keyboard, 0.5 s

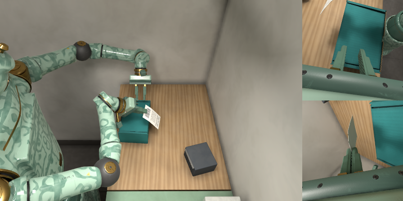R -28 789 631, 76 60 25, -64 76 14, 0. L -49 839 763, 0 77 -64, -100 4 5, 28. Base. Camera 986, 1 75 66, 100 -1 0

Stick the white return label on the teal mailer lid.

R> a53 r12 w46 k1 q6 j4
